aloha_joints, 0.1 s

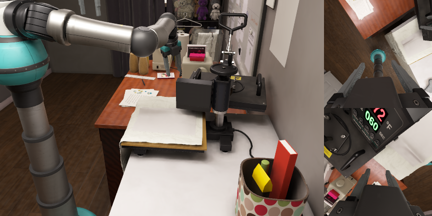R joints 63 63 -62 88 -106 79 -40, 485 -346 1165, 26 3 -96, -85 47 -22, 46. L joints 123 15 -90 92 -58 97 -101, 338 -27 1409, 0 0 -100, 0 -100 0, 80. Torso joints 490. Camera -480 -925 1583, 73 49 -47, 55 -84 -1
[2.139, 0.265, -1.566, 1.601, -1.015, 1.699, -1.766, 1.00, 1.105, 1.097, -1.081, 1.536, -1.854, 1.372, -0.698, 0.58, 0.490]

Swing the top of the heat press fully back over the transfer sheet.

[2.138, 0.265, -1.566, 1.600, -1.014, 1.700, -1.766, 1.00, 1.133, 1.028, -1.071, 1.415, -1.899, 1.356, -0.614, 0.58, 0.490]
